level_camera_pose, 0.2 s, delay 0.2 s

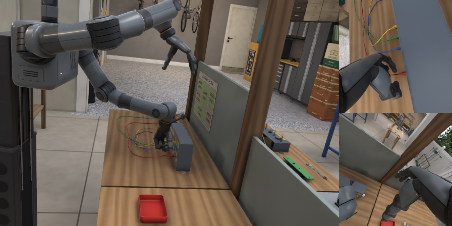R 63 194 1228, 0 100 0, 100 0 -6, 96, tips 17 -13 122, 29 106 123, 6 107 125, -18 107 121. L 65 635 1357, 30 84 -45, 48 -54 -69, 14, tips 17 -25 107, 26 -68 109, 6 -44 75, -13 -41 66. Base. Camera 705, 4 30 95, 99 -13 0
R516549557500600500600500494096t500500500i500500500m500500500r500500500 L516659589530584455548446431014t500500500i500500500m500500500r500500500 B500500500

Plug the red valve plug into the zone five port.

L510652588514588456528453416018t500503501i500497500m500500499
